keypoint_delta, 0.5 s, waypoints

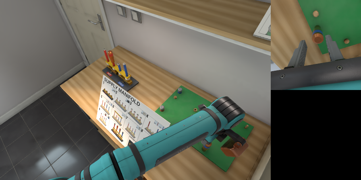R 226 698 258, -1 100 1, 81 1 59, 42. Base. Camera 833, -10 78 62, 99 13 0

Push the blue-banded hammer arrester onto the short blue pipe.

R507501494502500498502500498 B500500500
